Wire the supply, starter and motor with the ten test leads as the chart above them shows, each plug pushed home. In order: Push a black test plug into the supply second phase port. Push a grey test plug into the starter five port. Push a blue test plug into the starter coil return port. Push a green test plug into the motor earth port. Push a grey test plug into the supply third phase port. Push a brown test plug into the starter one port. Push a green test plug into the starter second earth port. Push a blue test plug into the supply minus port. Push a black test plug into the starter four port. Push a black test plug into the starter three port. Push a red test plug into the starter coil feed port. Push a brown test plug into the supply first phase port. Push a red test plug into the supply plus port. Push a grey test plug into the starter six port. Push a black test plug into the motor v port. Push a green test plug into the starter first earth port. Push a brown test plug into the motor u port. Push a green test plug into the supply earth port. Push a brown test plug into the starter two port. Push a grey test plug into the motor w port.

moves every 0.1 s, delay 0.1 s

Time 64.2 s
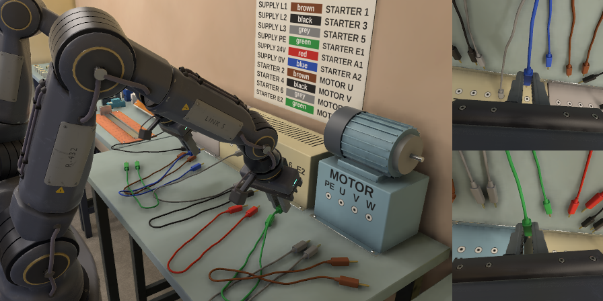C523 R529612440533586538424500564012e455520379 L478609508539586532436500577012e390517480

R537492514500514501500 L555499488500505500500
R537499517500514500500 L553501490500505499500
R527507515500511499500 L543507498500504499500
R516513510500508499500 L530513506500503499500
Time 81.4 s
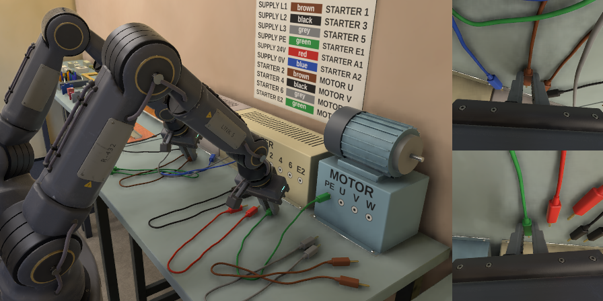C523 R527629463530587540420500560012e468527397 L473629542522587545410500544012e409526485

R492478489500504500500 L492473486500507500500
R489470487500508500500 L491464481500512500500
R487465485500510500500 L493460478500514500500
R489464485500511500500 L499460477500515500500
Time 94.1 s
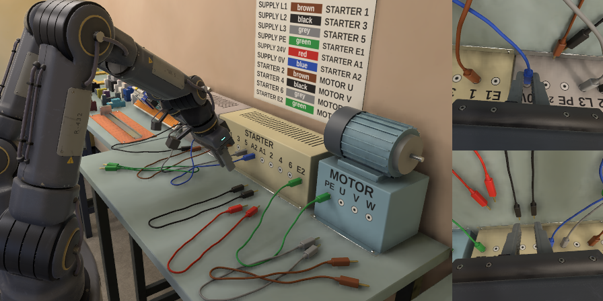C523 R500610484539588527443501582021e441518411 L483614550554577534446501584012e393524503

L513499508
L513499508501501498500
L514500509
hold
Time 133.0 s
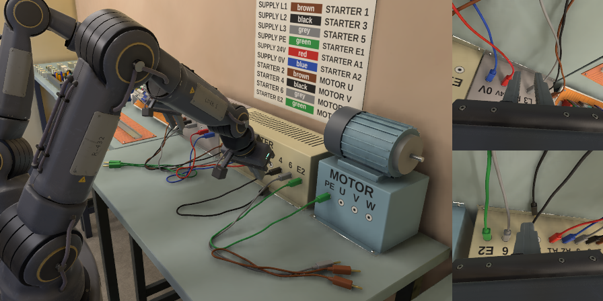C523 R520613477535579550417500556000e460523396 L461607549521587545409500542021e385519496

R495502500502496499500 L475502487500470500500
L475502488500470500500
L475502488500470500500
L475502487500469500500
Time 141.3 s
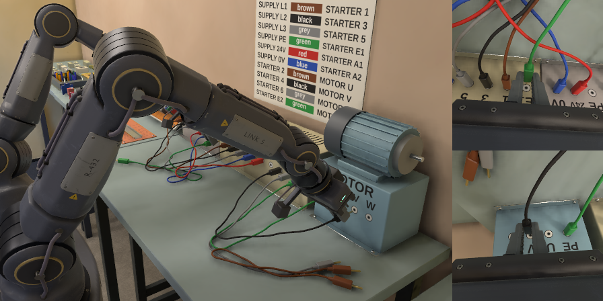C523 R559614431553578535445500583012e468527380 L490614536542586528445500583012e399525502

hold
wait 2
R499499501
R499498501
hold
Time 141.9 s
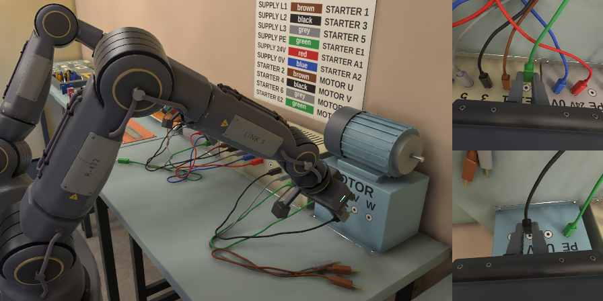C523 R559614432553578535445500583012e468527380 L490614536542587528445500583012e399525502

hold
R499499500
hold
R500499501500499500500 L501499502500500499500
R501499503500497500500 L506499505501499498500
R502500503500496500500 L508500506
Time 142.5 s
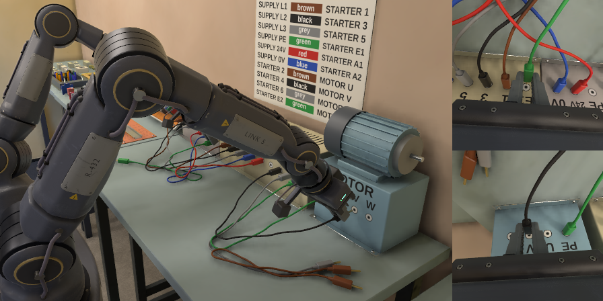C523 R559613432552578535444500583012e468527380 L490614537542586528444500583012e399525502

L507500505
R500499501 L506499505
R502498503 L506499505
R505499504 L507499505
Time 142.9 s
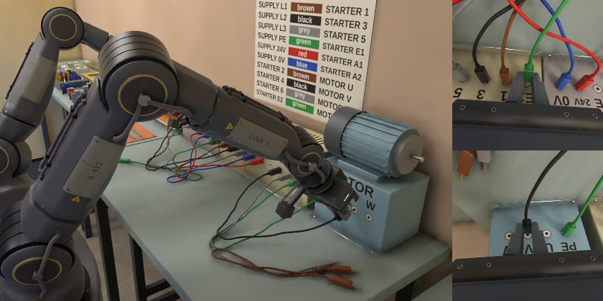C523 R560614433551578537441500581012e470528380 L494614539543586529444500583012e402527503

R508499506 L507499505
R509500509 L506499505
R511499510501500499500
R512500511 L502499502501500499510
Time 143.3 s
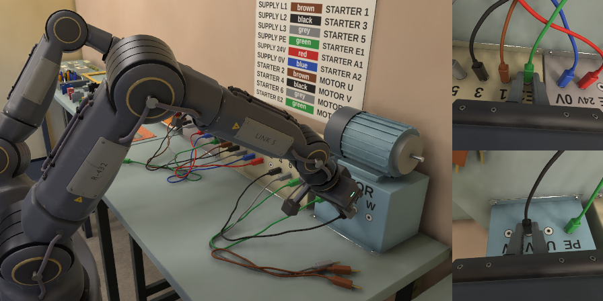C523 R563614435551578536442500581012e472530381 L496614540542586528444500583012e404529504

R515500512501499498500 L502499502501500499506
R515500512502499497500
R514500511
R511500508501499497500
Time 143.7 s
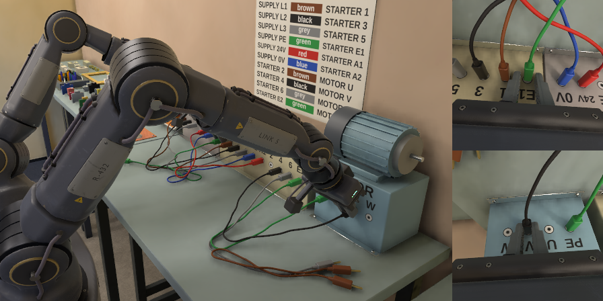C523 R564614435550578536443499582012e474531383 L496613540543586529444500583022e404529504

R505500504
R501500502500499498500 L498501499
R499499501 L492500495
R498499502500498500500 L490499494
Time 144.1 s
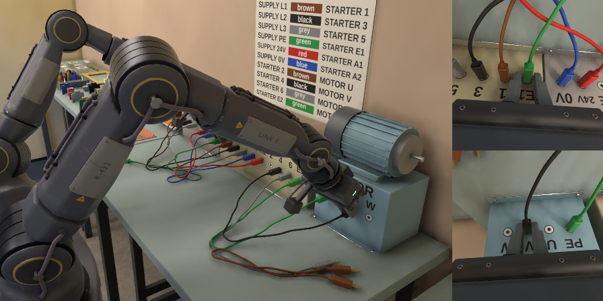C523 R564614435551578536443500582012e473530383 L496614540543586529444500583018e404529504

L493499496
hold
hold
L499499500500500500482
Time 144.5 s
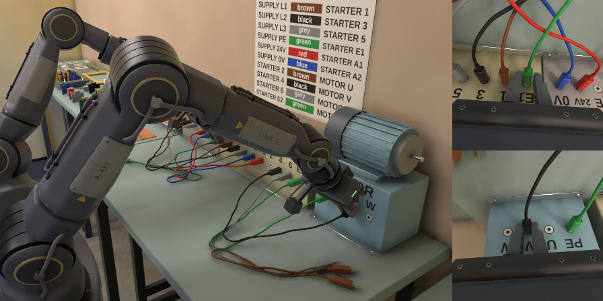C523 R564614435551578536442500582012e473530383 L494614539543586529444500583018e402527502

hold
hold
R498499501
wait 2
R498499501500499500510 L505499504500500499500
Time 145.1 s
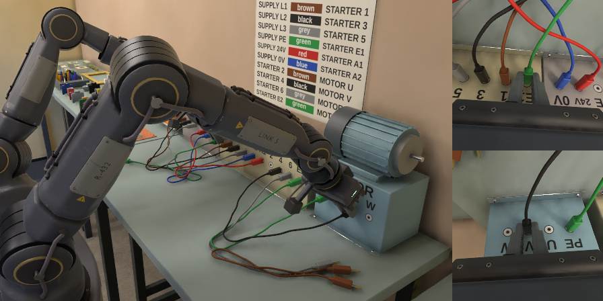C523 R564614435551578536442500582012e473530383 L494614539543586529444500583012e402527502

R498499501500499500509 L510499508
L513499510501500497500
L514500511502500496500
L513500510
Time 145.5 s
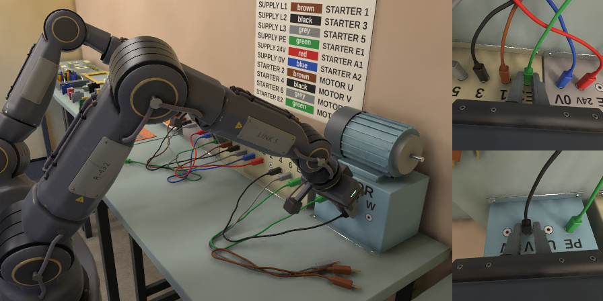C523 R564614436551578536442500581021e473530383 L495614540542586529444500583012e403528503

R500499500
R496493497
R490486491500501500500 L511500508
R484484482499506501500 L507500506
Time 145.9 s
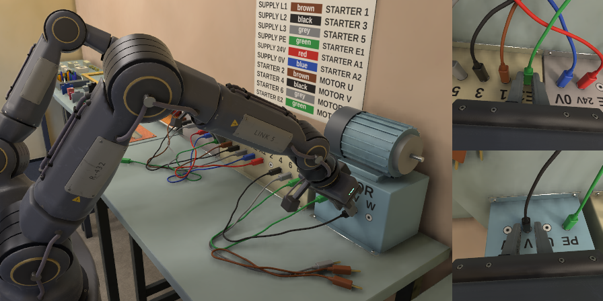C523 R562611434551578536442500581021e472530382 L495614540542586529444500583012e404529504

R480487474499513502500 L503499503501500498500
R479493471498521504500 L501499501500500499500
R480499469498528505500 L500499500
R482501469498532505500
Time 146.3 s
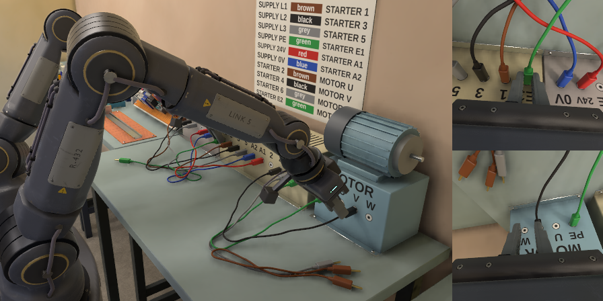C523 R554607423555581522462500593021e461523381 L495614540543586529444500583012e403528503

R483502468499532506500
R484504468499532506500
R486509469500532506500
R492515474500531505500
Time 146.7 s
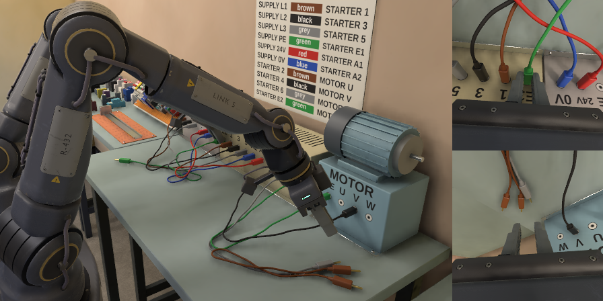C523 R547609410552585496509500600021e453519387 L495614540543586529444500583012e403528503

R499519479501528505500
R503518487501522504500
R503513493501515502500 L500499500500500500500
R502507498501508501500
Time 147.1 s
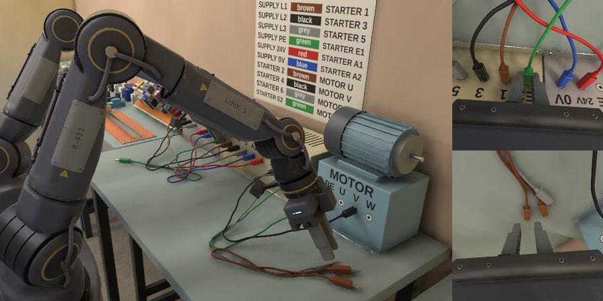C523 R547616402541589479545500590021e458521397 L495614540543586529444500583012e403528503

hold
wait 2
R499499500 L499499500500500500510
L499499500500500500509
hold
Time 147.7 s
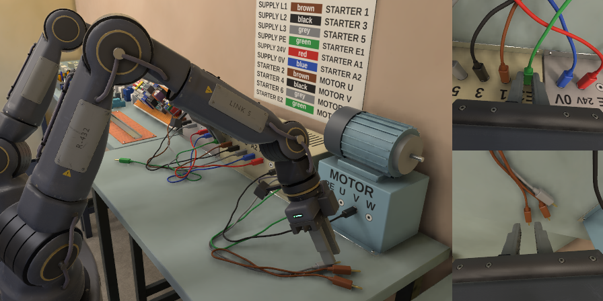C523 R547618402540589478549500587021e459523400 L495614540543586529444500583012e403528503

hold
hold
hold
L497495498
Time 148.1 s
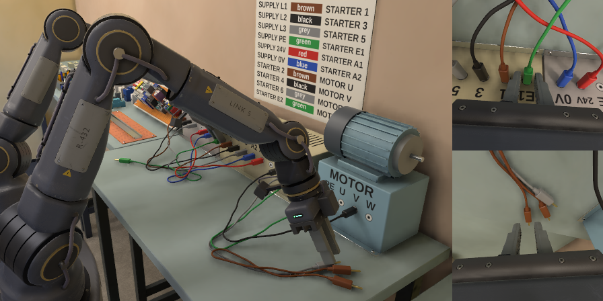C523 R547618402540589478548500587021e459522400 L495614540543586529444500583021e403528503

L492487496
L483481493500497500500
L472481492500492500500
L466486494500484500500
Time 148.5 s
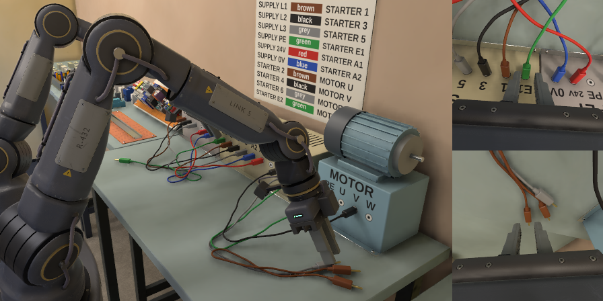C523 R547618402540589478548500587021e459522400 L490608538542586530441500581021e399525502

L467494497500475500500
L468500498500470500500
L469502499500469500500
L468502499500468500500
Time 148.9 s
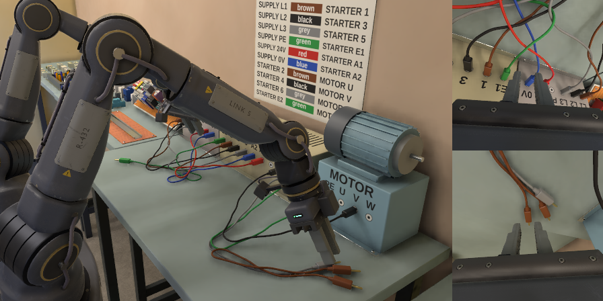C523 R547618402540589478549500587021e459523400 L477606537528586543416501555021e393520492

L468502499500467500500
L469502499500468500500
L468502499500468500500
L469502499500469500500
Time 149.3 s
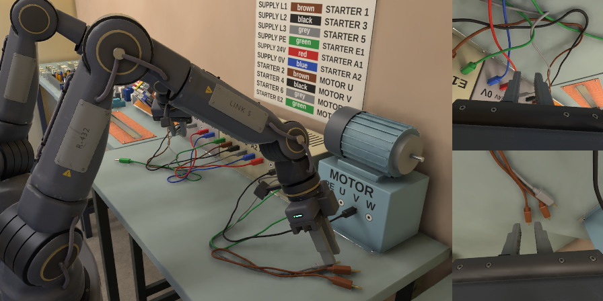C523 R547618402540589478548500587021e459523400 L463607537506586551400501510021e395519484

L468502499500468500500
L469502498500468501500
L469501498500468501500
L469502499500468500500
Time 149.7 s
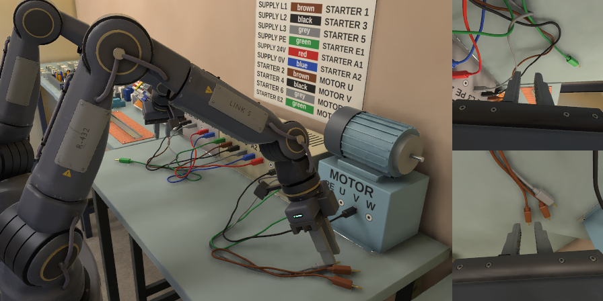C523 R547618402540589478548500587021e459523400 L450608536481586548407500462021e398520480

L469502499500469500500
L469505500500468500500
L470508500500468500500
L472513501500469500500
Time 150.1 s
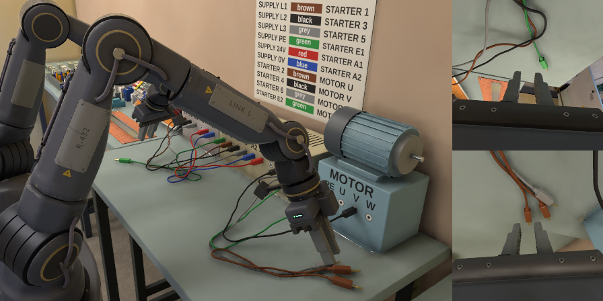C523 R547618402540589478548500587021e459523400 L437610536461586534435501424021e401521479

L476516501499471500500
L482516502499475500500
L488512502500482500500
L493508501500489500500
